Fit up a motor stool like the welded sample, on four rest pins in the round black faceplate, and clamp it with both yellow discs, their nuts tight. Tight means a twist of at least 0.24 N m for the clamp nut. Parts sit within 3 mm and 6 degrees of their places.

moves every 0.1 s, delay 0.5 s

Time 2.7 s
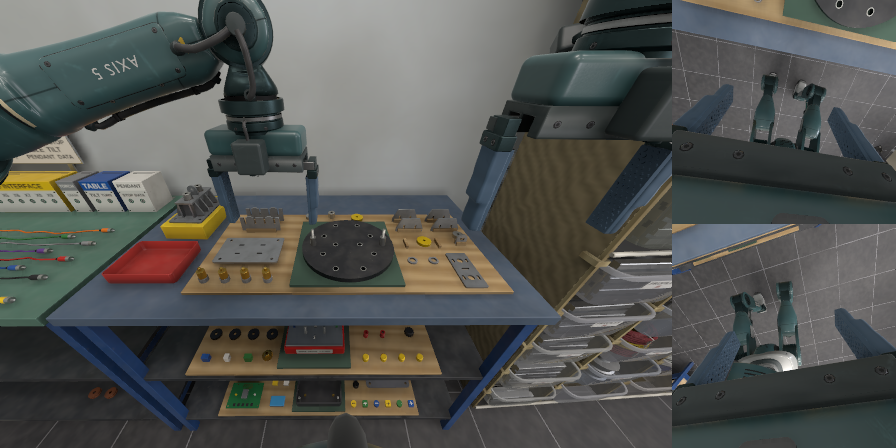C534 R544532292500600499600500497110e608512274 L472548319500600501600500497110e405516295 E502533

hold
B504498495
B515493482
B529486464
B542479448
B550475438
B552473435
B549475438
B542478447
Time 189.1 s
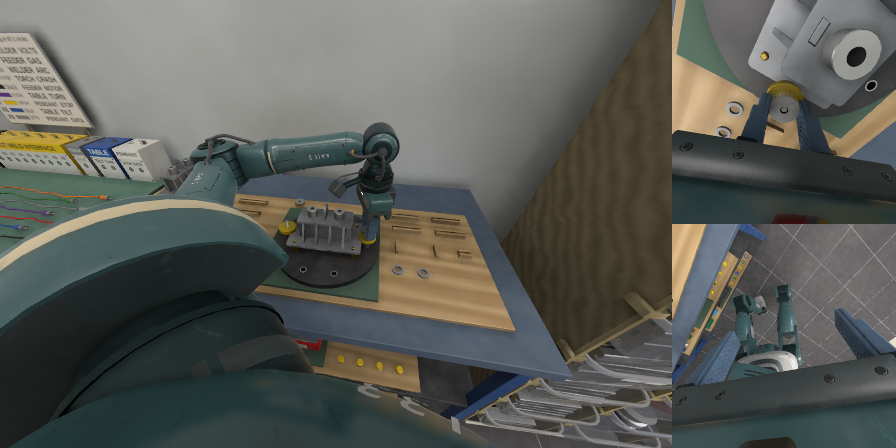C540 R578530237499600500566500425110e609510179 L516593349500600501484499599031e441549347 E549540

L499500501499561501500e499498500
L499500501500561500500
L499500501500562500500
L500500501500561500500
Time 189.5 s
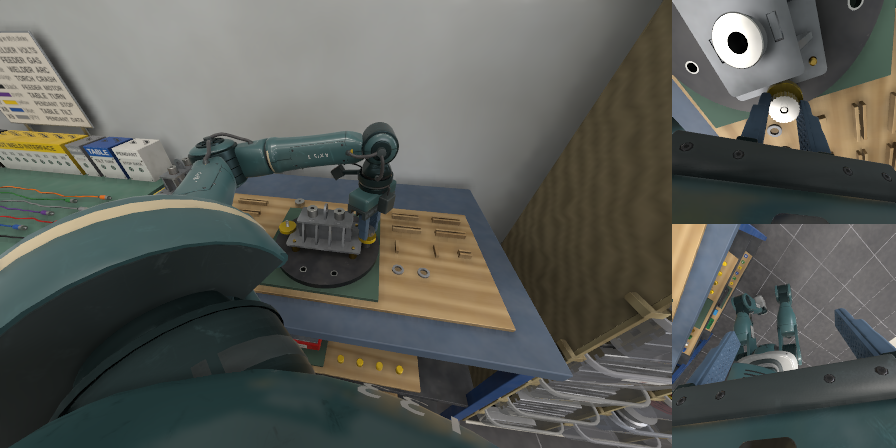C540 R578529237499600500566500425110e609510179 L515593349500600501574499567031e441549347 E549540

L500500501500561500500
L500500501500562500500
L500500501500558500515
L500500501500537500507
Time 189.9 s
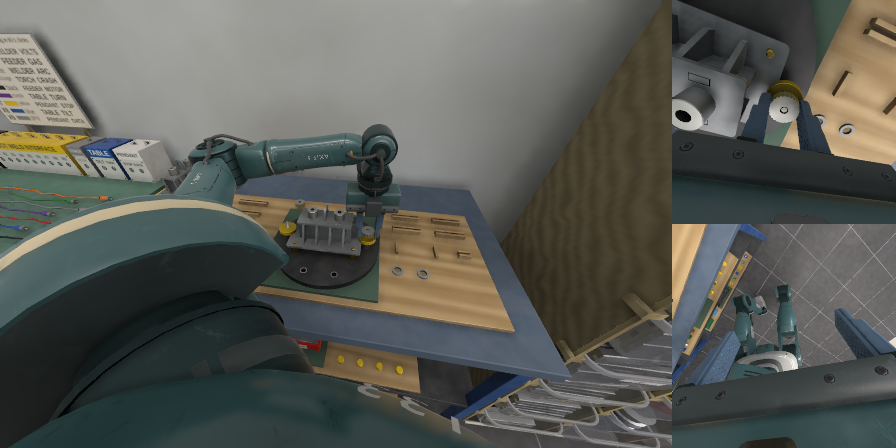C540 R578530237499600500566500425110e609510178 L515594349500600500599500485031e441550347 E549540

L500500500499515500500
hold
L500500500500496500500
L500500500501475500500e501496501
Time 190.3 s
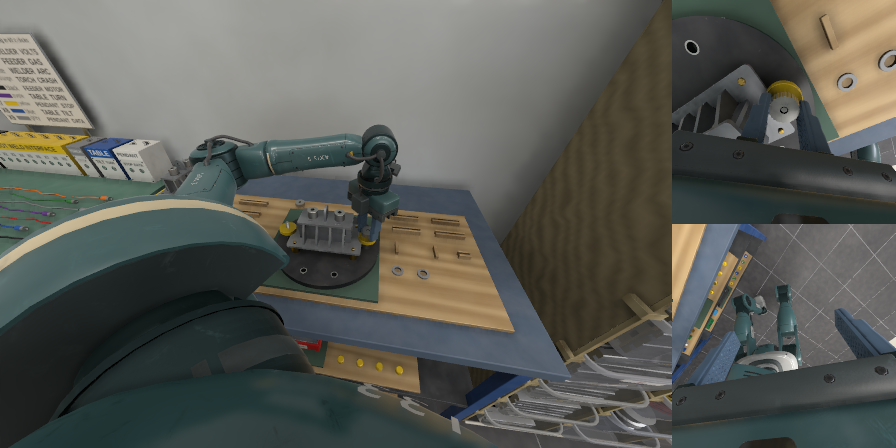C540 R578530237499600500566500425110e609510178 L515594349500600501551501414031e441550347 E549540

L500500500501453500500
L500500500500441500500
L500500500500438500500
L500501500500438500500
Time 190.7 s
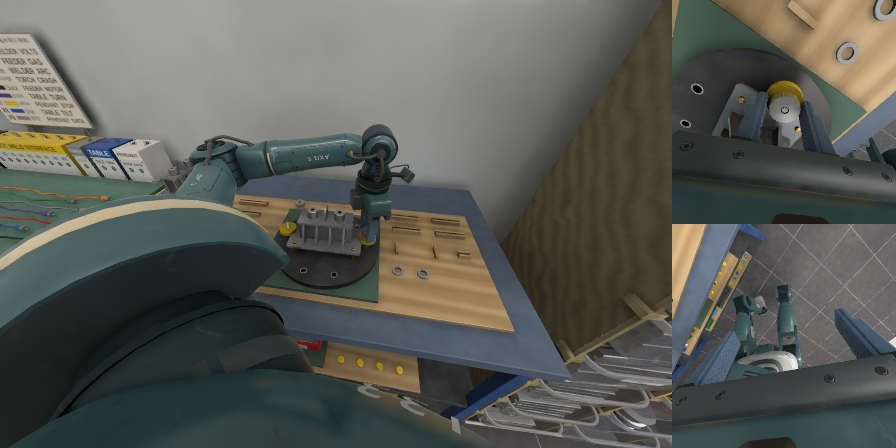C540 R578530237499600500566500425110e609510178 L515594349500600500520500402038e441550347 E549540

L500500500500439500500
L500500499500439500500
L500500500500439501500
L500500500500438501500e501498500
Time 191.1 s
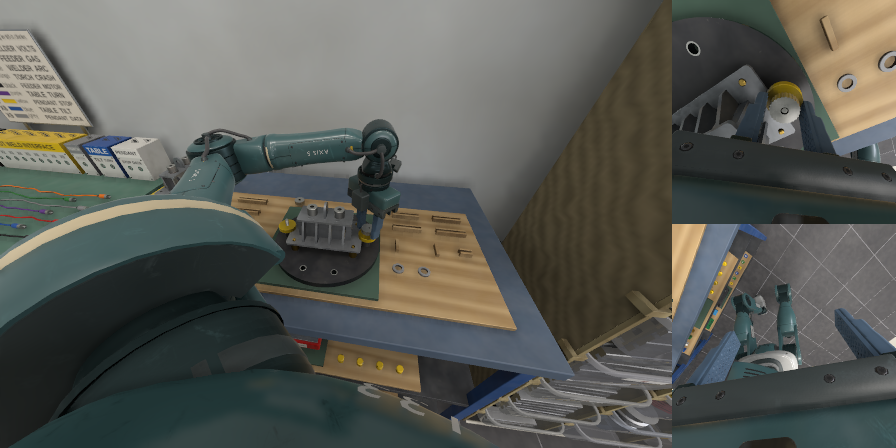C540 R578528237499600500566500425110e609509179 L515592349500600501569500427038e441547347 E549540

L500500500501438500500
L500500500501439500500
L500500500500439500500
L501500500500439500500
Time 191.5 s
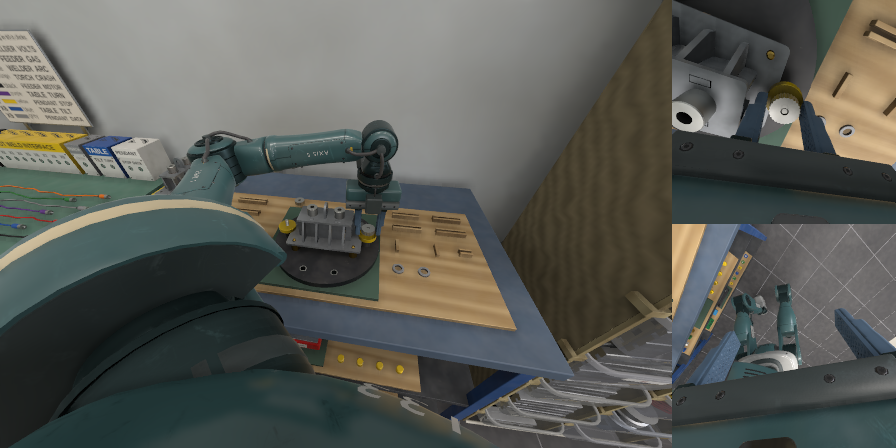C540 R578529237499600500566500425110e609509179 L515593349500600500600500507038e441548347 E549540

L500500500501439500500
L500500500501438500500e500498500
L500500500500438500500
L500500500500438500500
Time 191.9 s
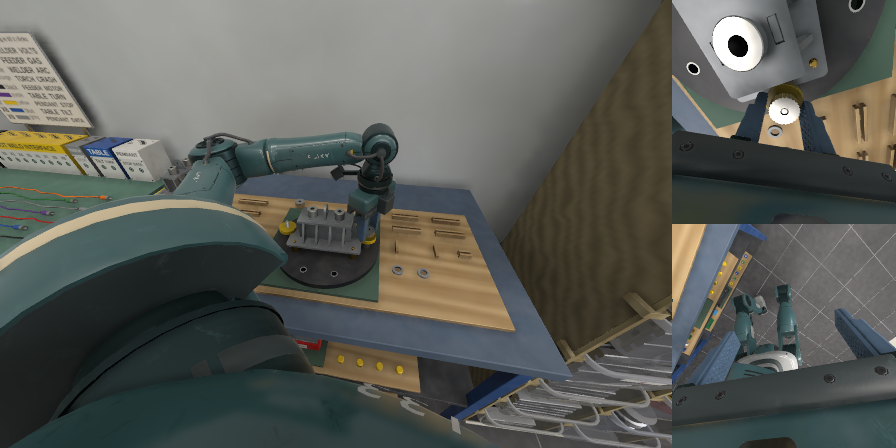C540 R578530237499600500566500425110e609510179 L515594349500600501557500582038e441549347 E549540

L500500500500438501500
L500500500500439501500
L500500500501439500500
L500500500501439500500
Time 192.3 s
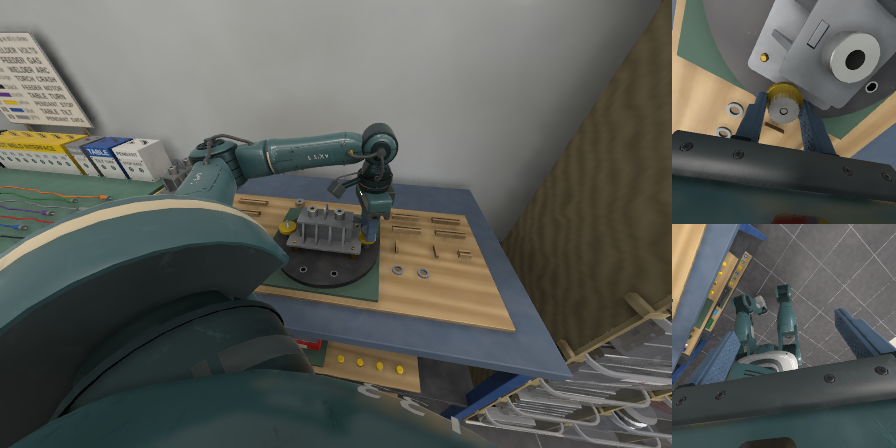C540 R578530237499600500566500425110e609510179 L515594349500600501484499599038e441549347 E549540

L500500500500439500500e499498500
L500500500500438501500
L500500500500438501500
L500500500500439500500
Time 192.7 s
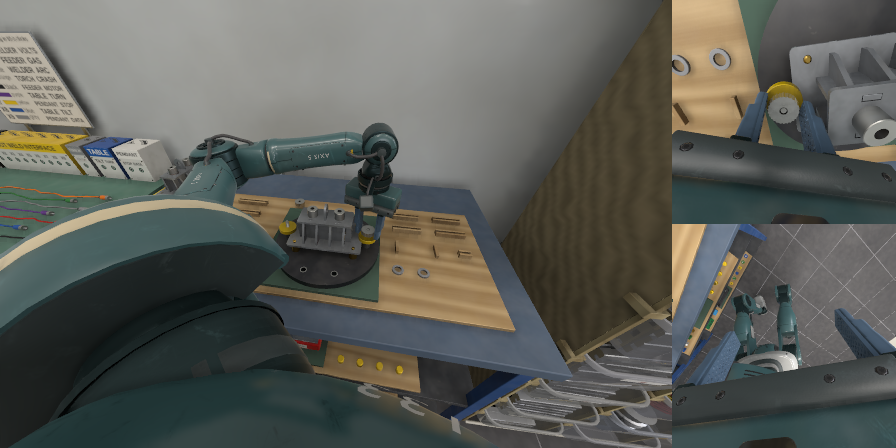C540 R578530237499600500566500425110e609510179 L515594349500600500413500549038e441550347 E549540

L500500500500443500484
L500500500500463500500
hold
hold
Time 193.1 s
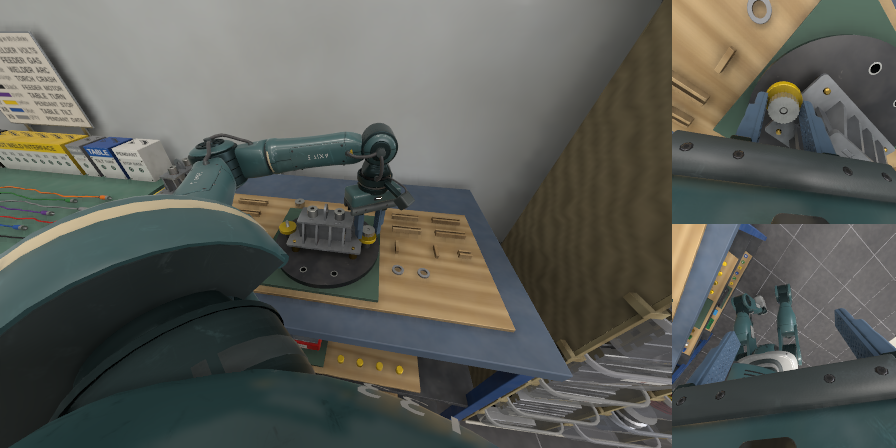C540 R578530237499600500566500425110e609510179 L515594349500600500411500454038e441549347 E549540

hold
hold
L500500500500524500500
L500500500500549500500e499498500
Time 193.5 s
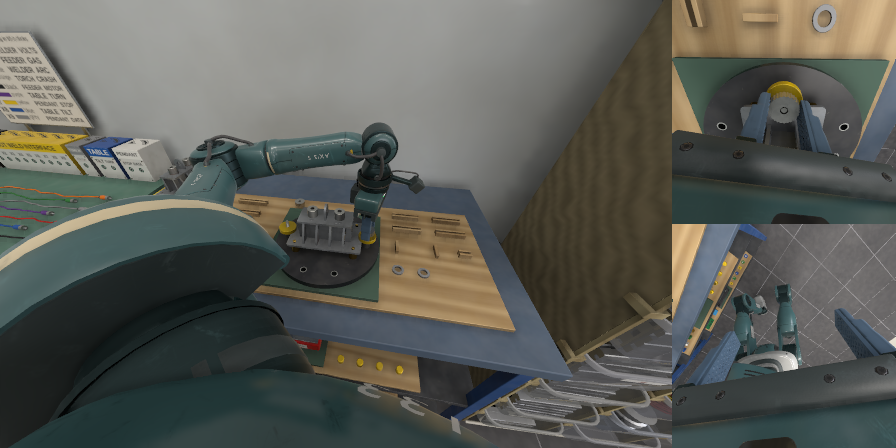C540 R578530237499600500566500425110e609510179 L515594349500600500467500406032e441550347 E549540

L500500500500561500500
L500500500500561500500
L500500500500561500500
L500500500499561500500
L500500500499562500500
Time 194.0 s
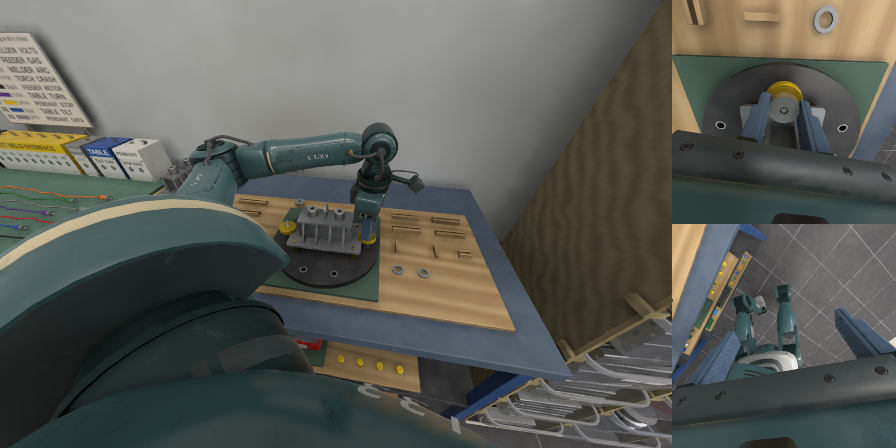C540 R578530237499600500566500425110e609510179 L515594349500600500466500406031e441550347 E549540

L500500500499562500500e500496501
L499500500500562499500
L499500500499561499500
L499500500499561500500
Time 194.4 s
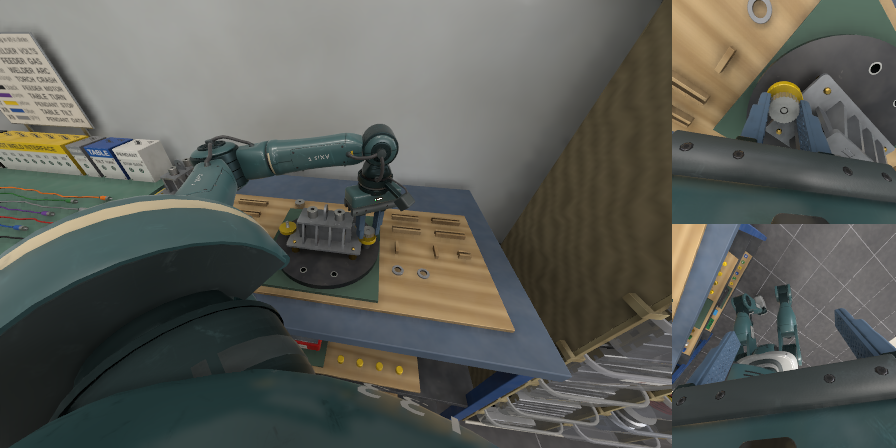C540 R578530237499600500566500425110e609510178 L515594349500600501403500474031e441550347 E549540

L499500500499561500500
L499500500499562500500
L499500500499562500500
L499500500499561500500e499496500
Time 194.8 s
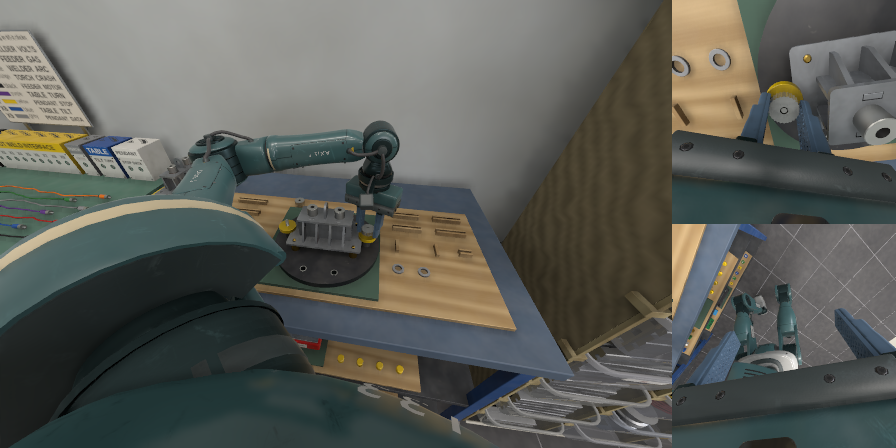C540 R578529237499600499566500425110e609509179 L515592349500600501420499559031e441548347 E549540

L499500500499561500500
L499500500499562500500
L499500500499562500500
L499500500499561500500
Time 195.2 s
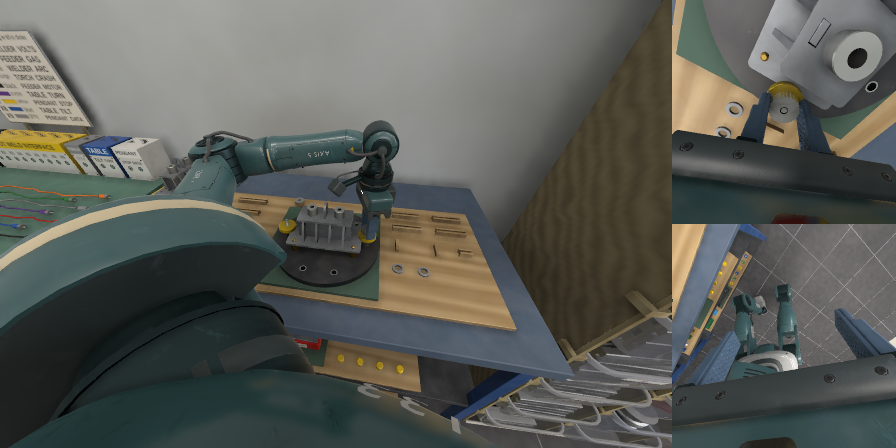C540 R578528237499600500566500425110e609509179 L515593349500600501495499600031e441548347 E549540

L499500501499561501500
L499500501499561501500
L499500501500561501500
L500500501500561500500
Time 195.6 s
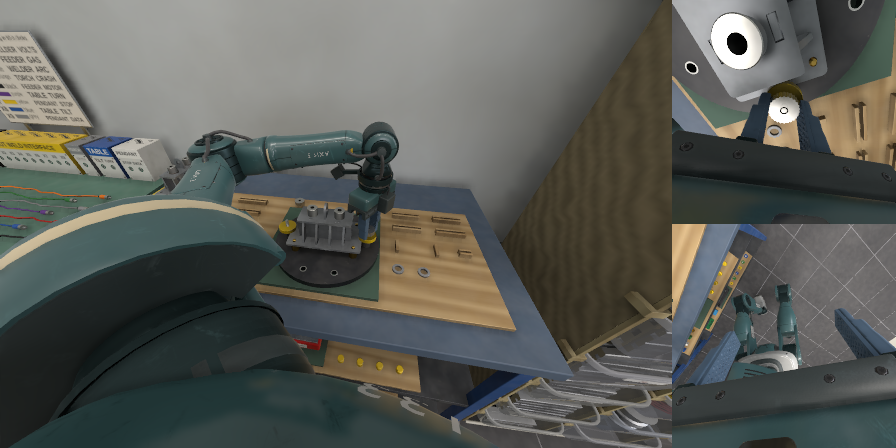C540 R578529237499600500566500425110e609510179 L515593349500600501574499567031e441548347 E549540

L500500501500562500500e499498500
L500500501500561500500
L500500500500557500514
L500500500500537500507
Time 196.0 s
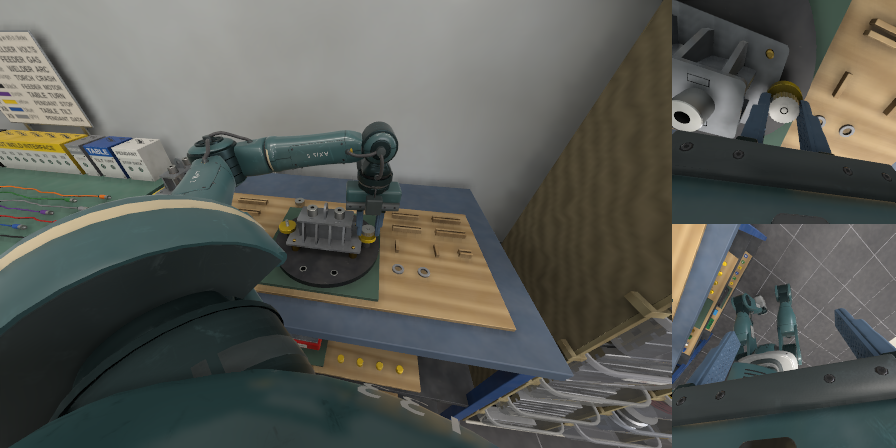C540 R578529237499600500566500425110e609510179 L515593349500600500599500485031e441548347 E549540

L500500500500515500500
hold
L500500500500496500500
L500501500500475500500
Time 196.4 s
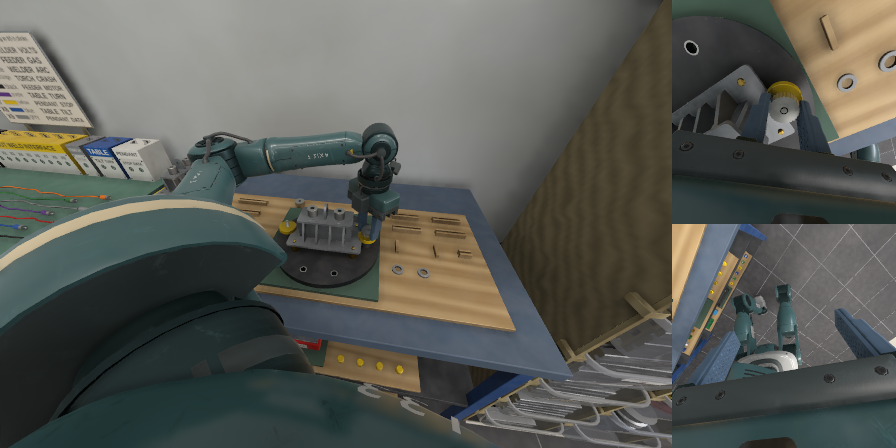C540 R578529237499600500566500425110e609510179 L515594349500600501551501414031e441549347 E549540

L500500500500453500500
L500500500500441500500
L500500500500439500500e499498500
L500500500500438500500
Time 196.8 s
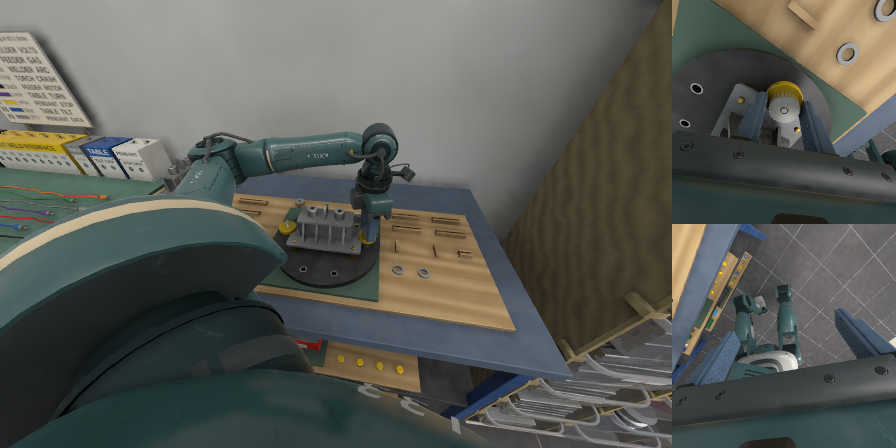C540 R578529237499600500566500425110e609510179 L515594349500600501520501402038e441549347 E549540

L500500500500438500500
L500500500500439501500
L500500500500439501500
L500500500501438500500
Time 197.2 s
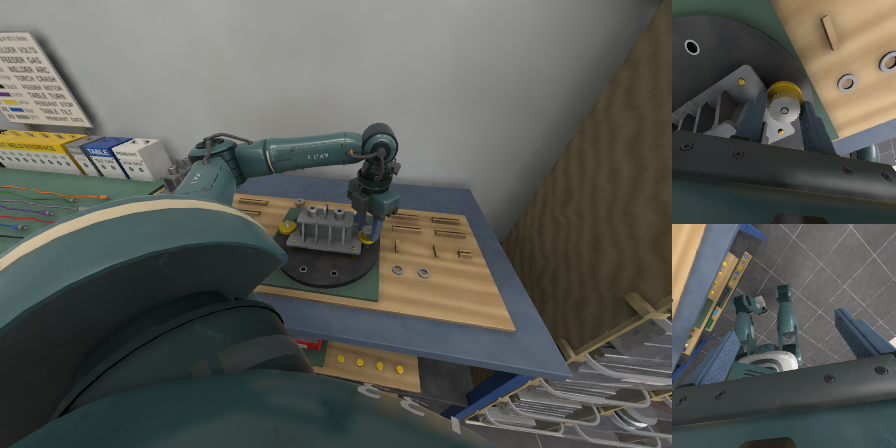C540 R578529237499600500566500425110e609510179 L515594349500600501569500428038e441549347 E549540

L500500500501439500500e499498500
L500500500500439500500
L500500500500439500500
L500500500500438500500
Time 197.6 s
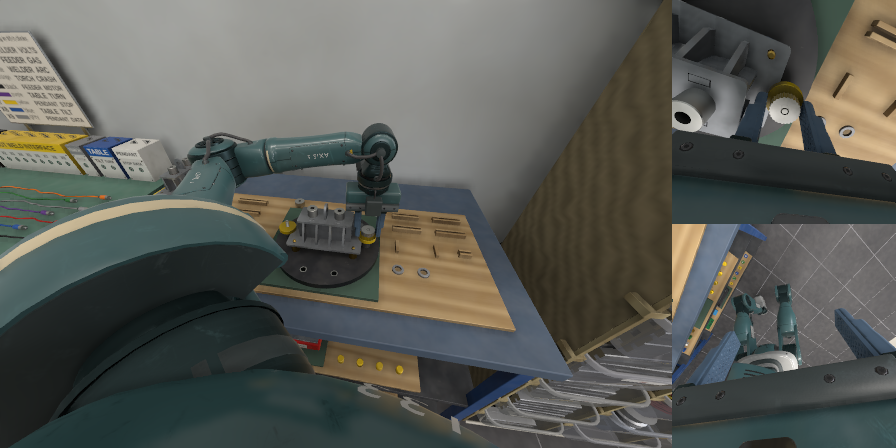C540 R578529237499600500566500425110e609510179 L515594349500600500600500497038e441549347 E549540

L500500500501438500500
L500500500501438501500
L500500500500438501500
L500500500500439500500e500497500
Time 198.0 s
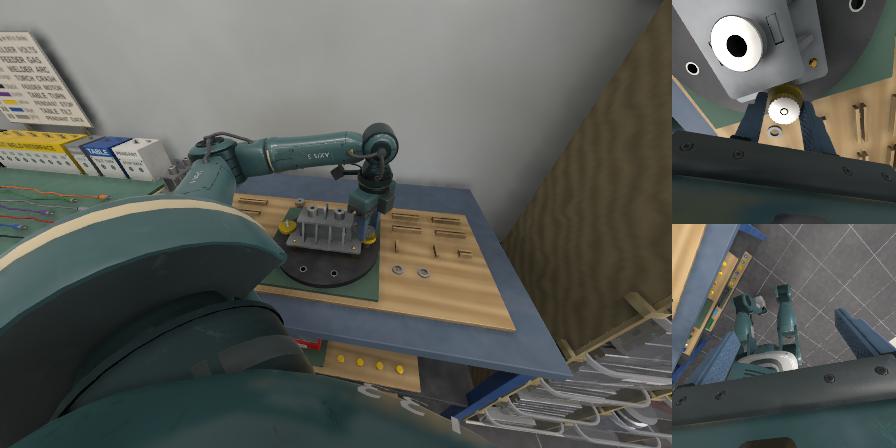C540 R578529237499600500566500425110e609510179 L515594349500600500557500582038e441549347 E549540

L500500500501439500500
L500500500501439500500
L500500500500438500500
L500500500500439500500
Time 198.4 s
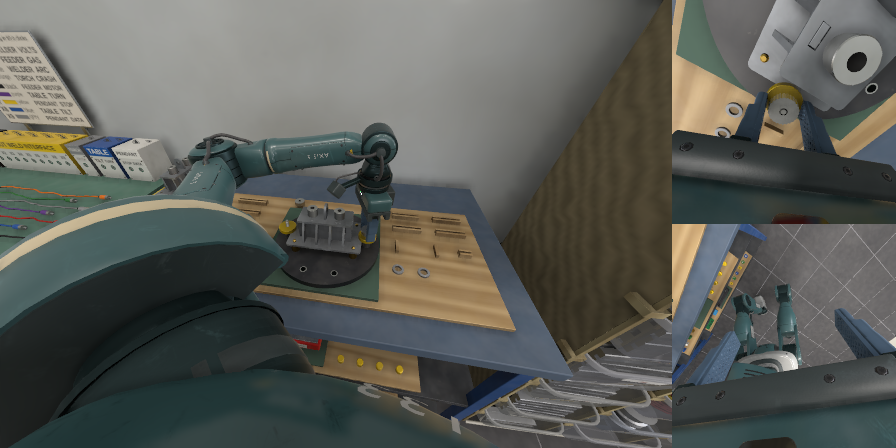C540 R578529237499600500566500425110e609510179 L515594349500600501472499596038e441549347 E549540

L500500500500439501500
L500500500500439501500
L500500500501438500500e500498500
L500500500501438500500
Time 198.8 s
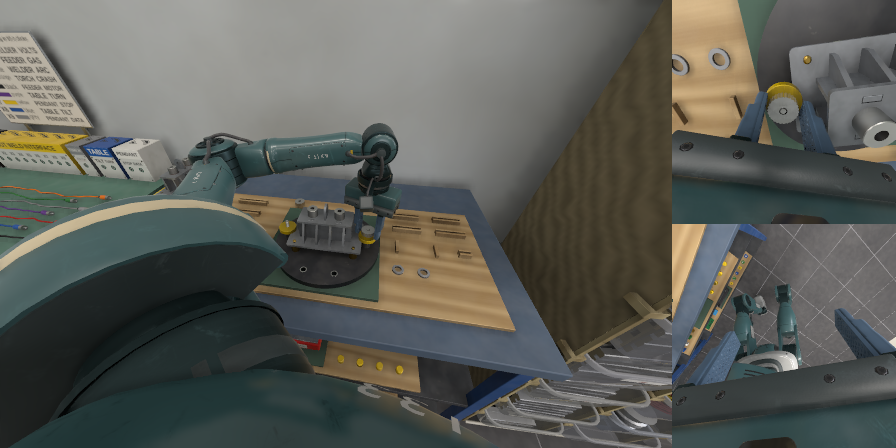C540 R578529237499600500566500425110e609510179 L515594349500600501408500539038e441549347 E549540

L500500500500443500483
L500500500500463500500
L500500500500485500500
L500500500
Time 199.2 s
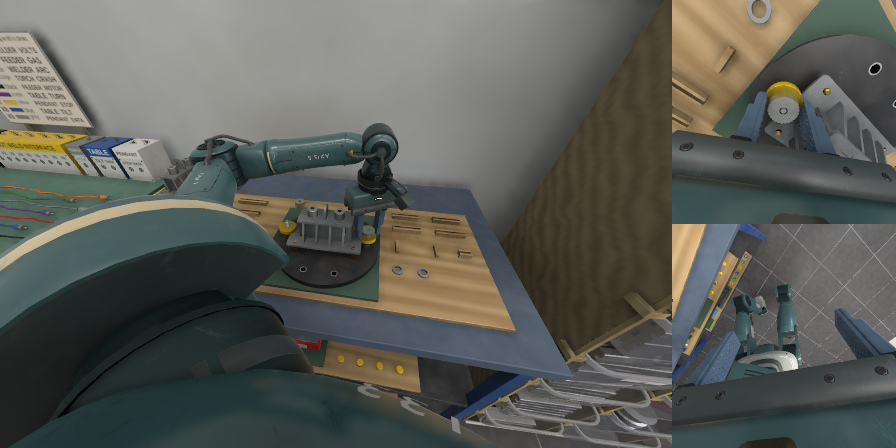C540 R578529237499600500566500425110e609510179 L515594349500600500411500454038e441550347 E549540

hold
hold
L500500500500525500500
L500500500499550500500
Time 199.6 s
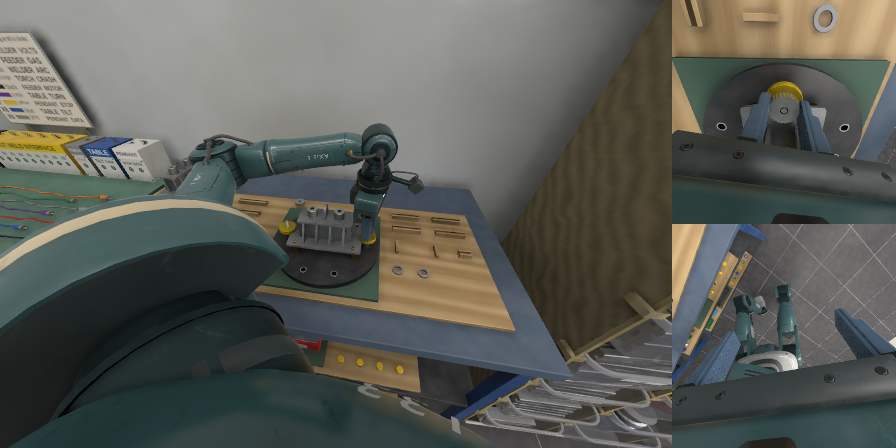C540 R578530237499600500566500425110e609510179 L515594349500600501467501406031e441550347 E549540

L500500500499561500500
L500500500499561500500
L500500500500561500500e499498500
L500500500500561500500
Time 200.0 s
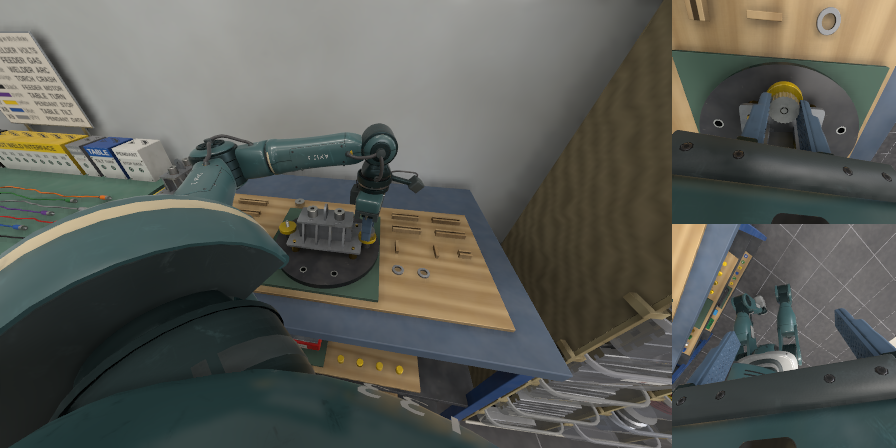C540 R578530237499600500566500425110e609510179 L515594349500600501470501405030e441550347 E549540

L500500500499562500500
L500500500499562500500
L499500500500562500500
L499500500500561500500
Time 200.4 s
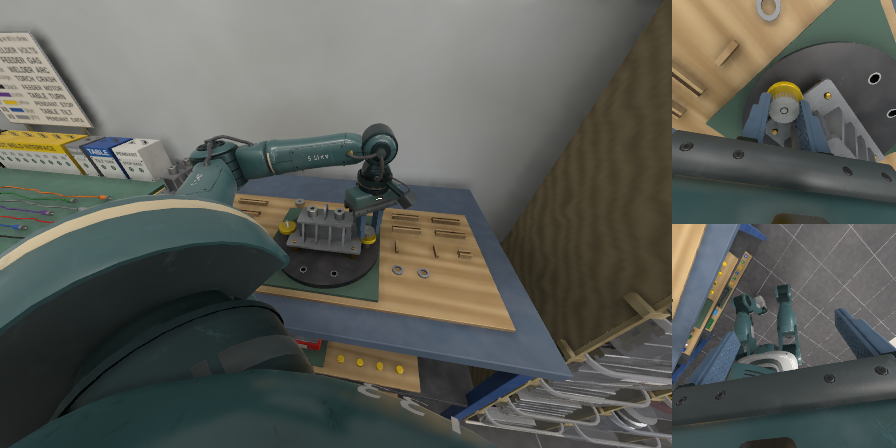C540 R578530237499600500566500425110e609510179 L515594349500600501407500464030e441550347 E549540

L499500500499562500500e498497500
L499500500499562500500
L499500500499562500500
L499500500499562500500
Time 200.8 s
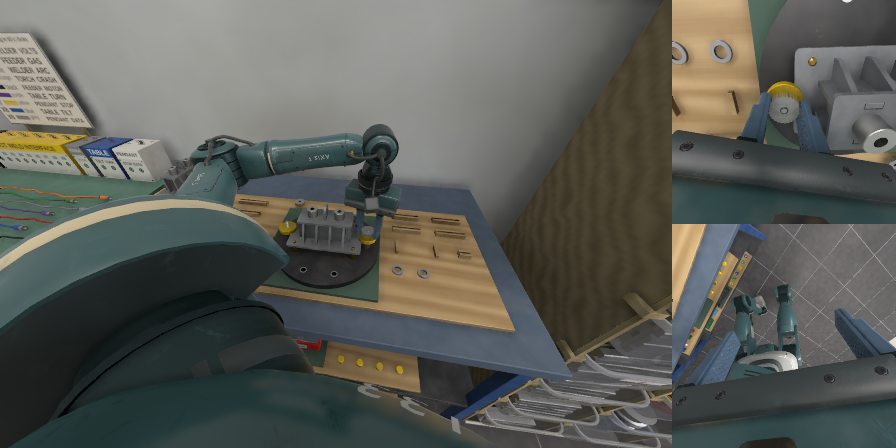C540 R578530237499600500566500425110e609510179 L515594349500600501413499550030e441550347 E549540

L499500500499561500500
L499500500499561500500
L499500500499561500500
L499500501499562501500e501497501
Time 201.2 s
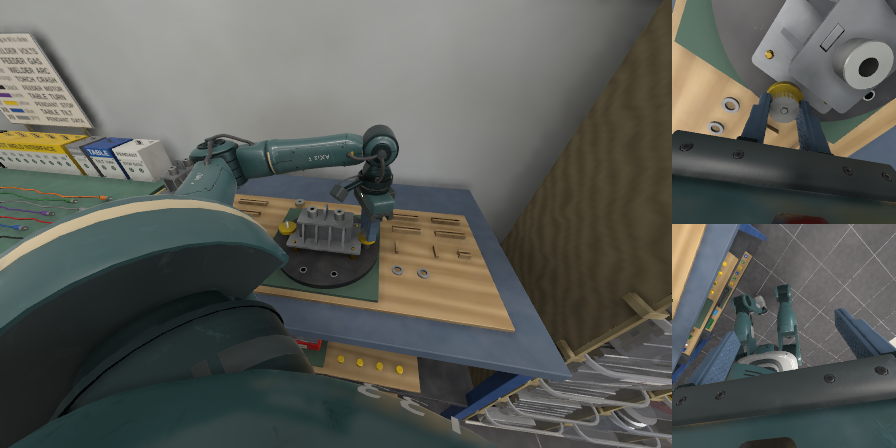C540 R578530237499600500566500425110e609510179 L515594349500600501484499599030e441550347 E549540

L499500501499562501500
L499500501499561501500
L499500501499561501500
L499500501499562501500
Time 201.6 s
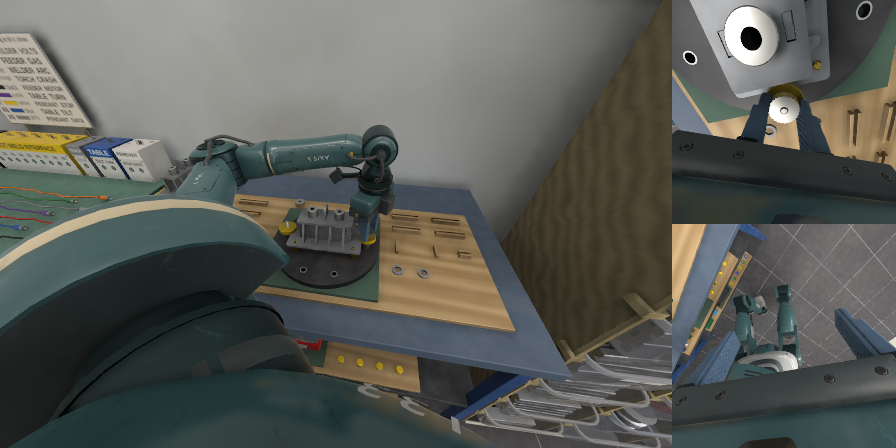C540 R578530237499600500566500425110e609510179 L515594349500600501566499575030e441550347 E549540

L500500501500562500500
L500500501500561500500e500497500
L500500501500561500500
L500500501500558500514
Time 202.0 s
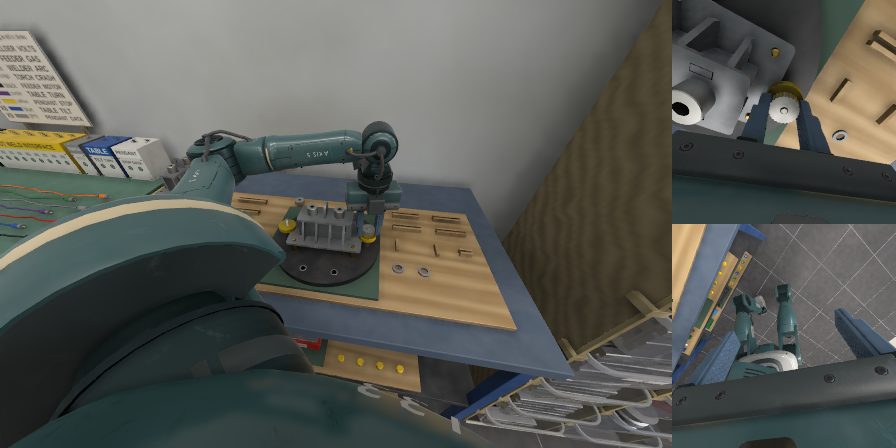C540 R578528237499600500566500425110e609509179 L515593349500600501600500496030e441548347 E549540

L500500501500537500508
L500500500499514500500
hold
L500500500500496500500
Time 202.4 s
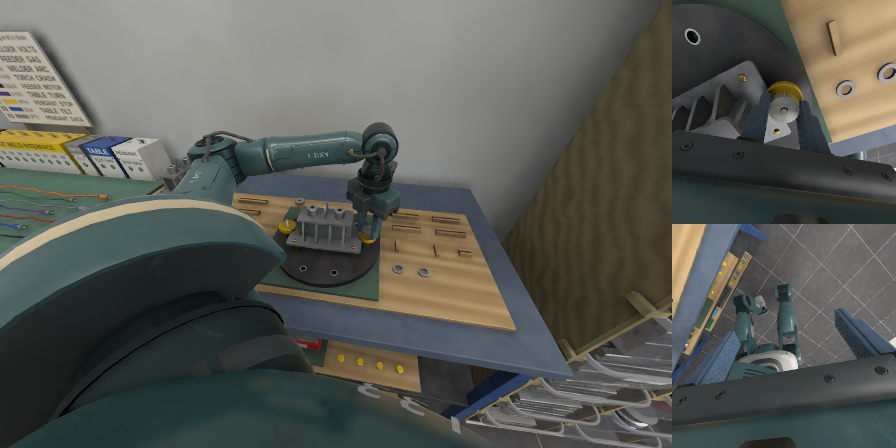C540 R578529237499600500566500425110e609510179 L515594349500600501560501420030e441549347 E549540

L500500500501476500500
L500500500501453500500
L500500500500441500500
L500500500500438500500
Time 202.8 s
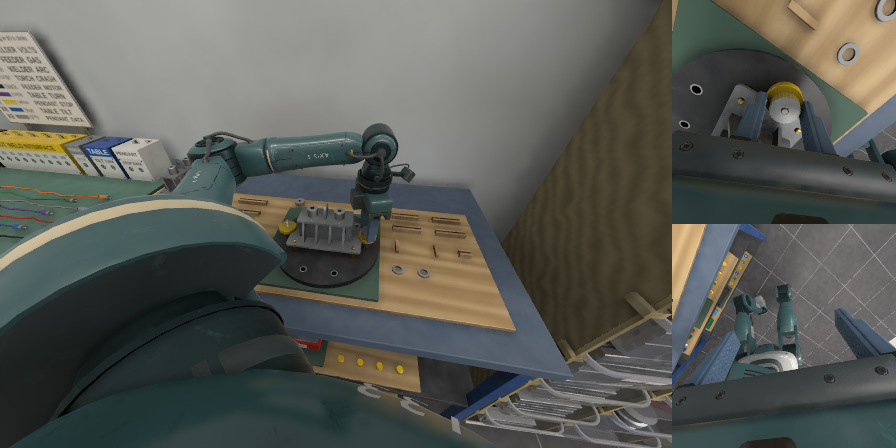C540 R578529237499600500566500425110e609510179 L515594349500600500520500402038e441548347 E549540

L500500500500439500500e500498500
L500500500500439500500
L500500500500439500500
L500501500500438501500
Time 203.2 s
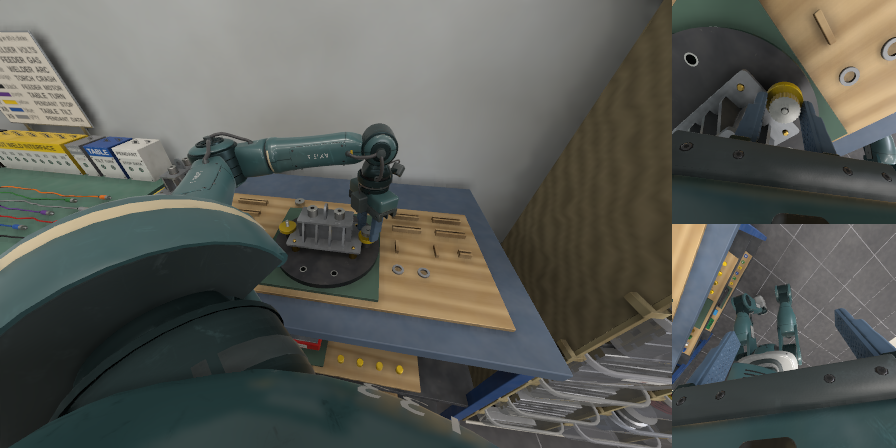C540 R578529237499600500566500425110e609510179 L515594349500600501560501420038e441549347 E549540

L500500500500438501500
L500500500501438500500
L500500500501439500500
L500500500501438500500e499498500
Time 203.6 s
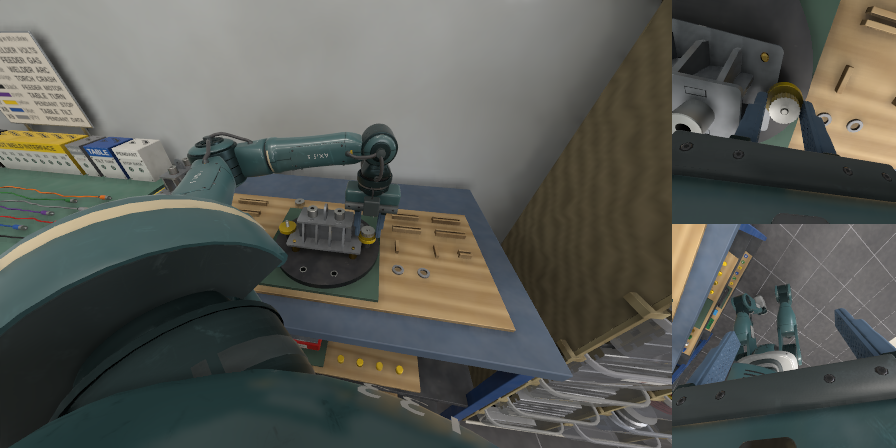C540 R578529237499600500566500425110e609510179 L515594349500600500600500496038e441549347 E549540

L500500500500439500500
L500500500500439500500
L500500500500438500500
L500500500501438501500
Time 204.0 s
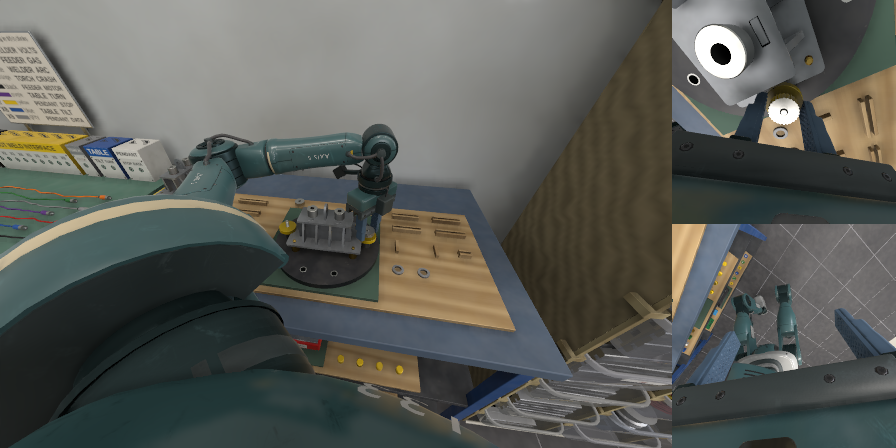C540 R578529237499600500566500425110e609510179 L515594349500600501566500575038e441550347 E549540

L500500500501439501500
L501500500500439500500e499499500
L500500500500438500500
L500500500501438500500
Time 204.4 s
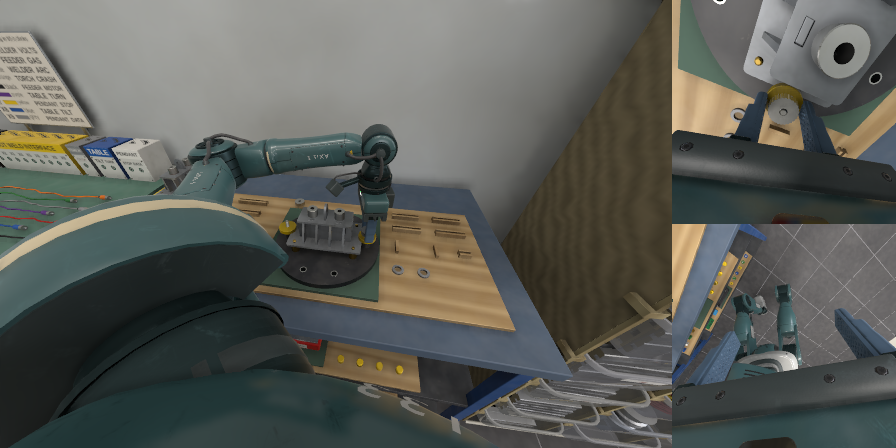C540 R578529237499600500566500425110e609510179 L515594349500600500484500599038e441549347 E549540

L500500500501438501500
L500500500500439500500
L500500500500439500500e499498500
L500500500500438500500
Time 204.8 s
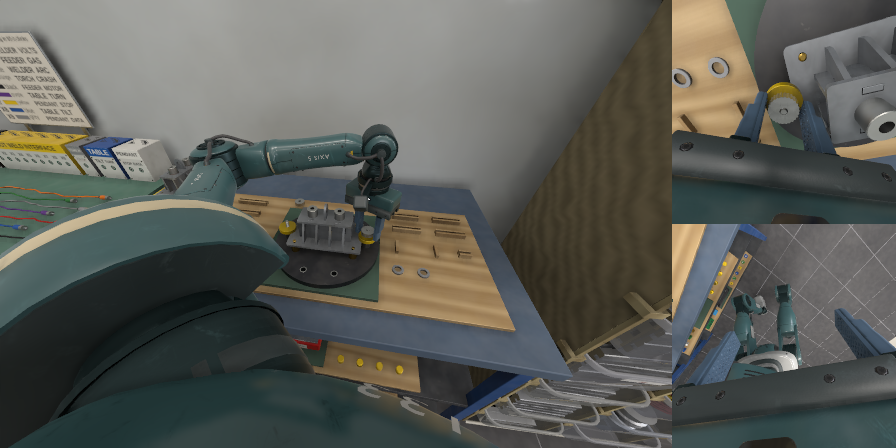C540 R578530237499600500566500425110e609510179 L515594349500600500413500550038e441550347 E549540

L500499500500438500500
L500500500500442501483
L500500500500463501500
hold
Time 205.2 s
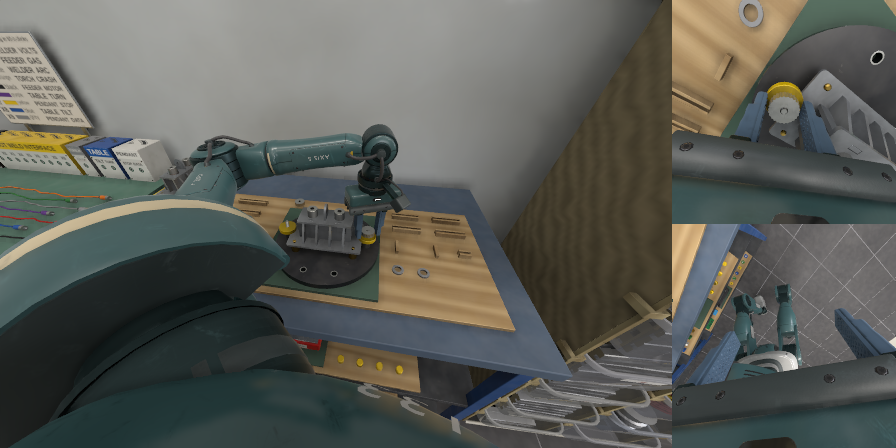C540 R578530237499600500566500425110e609510179 L515594349500600500407500464038e441550347 E549540

hold
hold
hold
L500500500500522500500
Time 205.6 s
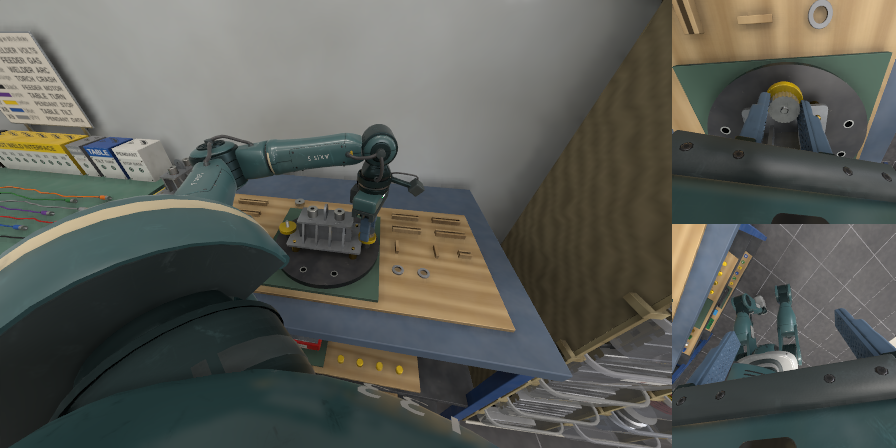C540 R578530237499600500566500425110e609510179 L515594349500600500464500407032e441550347 E549540

L500500500500545499500
L500500500500556499500
L500500500500556500500e499498500
L500500500500556500500
L500500499500556500500
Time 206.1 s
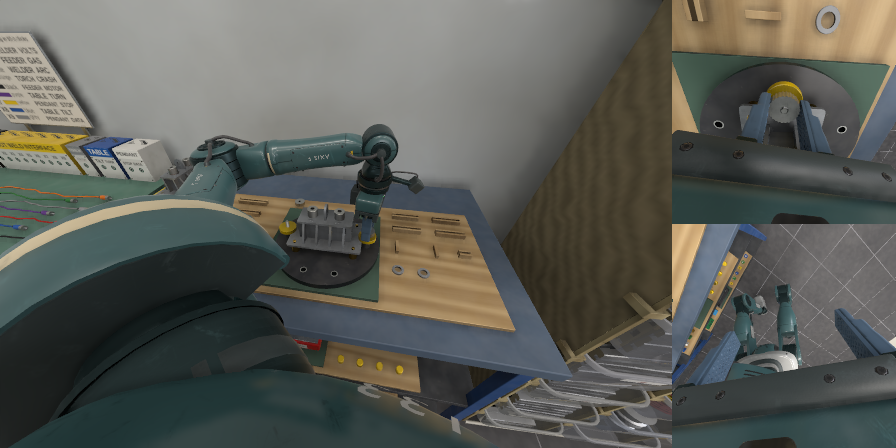C540 R578530237499600500566500425110e609510179 L515594349500600500466500406031e441550347 E549540

L500500499499556500500
L500500499499556500500
L499500499499556500500
L499500499499557500500
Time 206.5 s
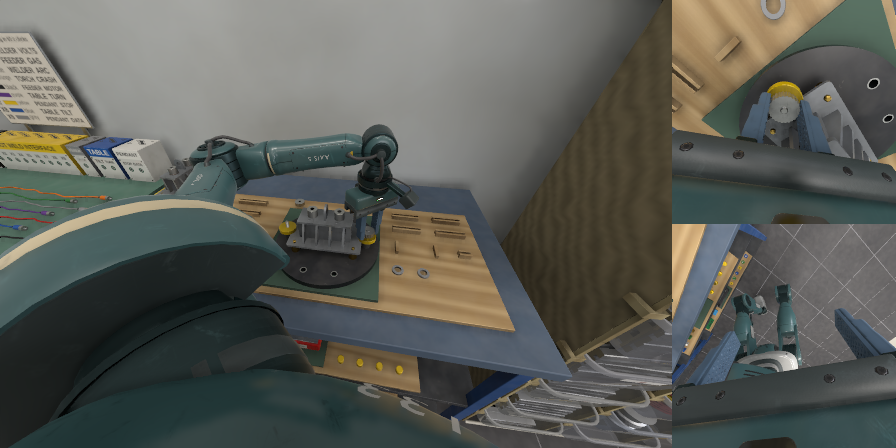C540 R578530237499600500566500425110e609510179 L515595349500600501409500458031e441550347 E549540

L499500499499556500500e497497500
L499500499499556500500
L499500500499556500500
L499500500499556500500
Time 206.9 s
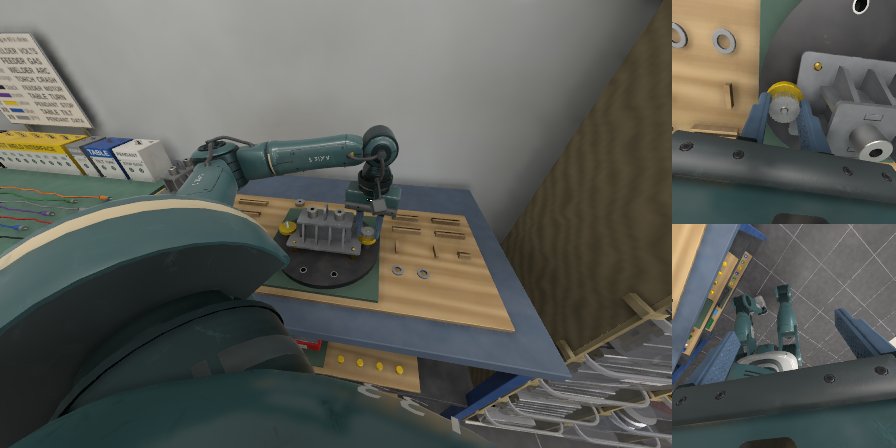C540 R578530237499600499566500425110e609510178 L515595349500600501404499526031e441550347 E549540

L499500500499556500500
L499500500499556500500
L499500500498556500500
L499500500499556501500
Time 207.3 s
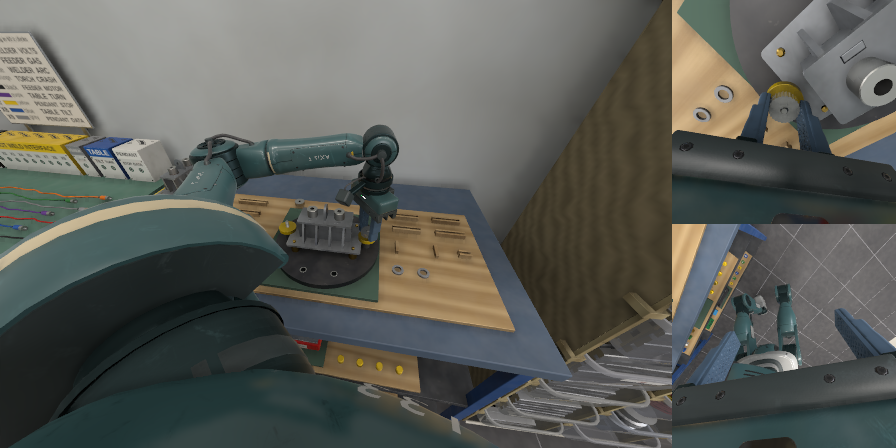C540 R578530237499600500566500425110e609510179 L516594349500600501462499592031e441550347 E549540

L499500501499557501500e501496501
L499500500499553500500
L499500500499534500500
L500500499500515500500
